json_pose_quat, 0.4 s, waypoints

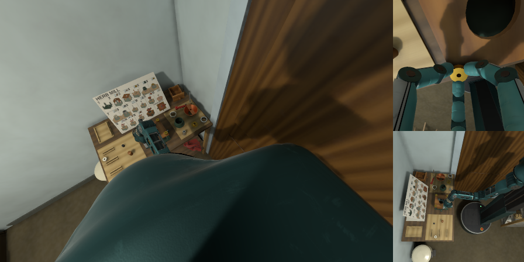R 518 51 910, -1 0 -100, -73 -68 0, 18, tips 0 -17 151, 15 9 151, -15 8 151. Base. Camera 82 -33 1702, 38 -25 -89, -55 -84 0
{"arm": {"position": [0.518, 0.051, 0.910], "rotation": [0.001, -0.917, 0.398, 0.003], "gripper": 0.018, "thumb": [0.000, -0.017, 0.151], "index": [0.015, 0.009, 0.151], "middle": [-0.015, 0.008, 0.151]}, "base": [0.000, 0.000, 0.000]}

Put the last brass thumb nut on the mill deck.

{"arm": {"position": [0.519, 0.050, 0.910], "rotation": [0.003, -0.813, 0.583, -0.003], "gripper": 0.003, "thumb": [0.000, 0.003, 0.140], "index": [-0.009, -0.004, 0.136], "middle": [0.011, -0.006, 0.132]}}
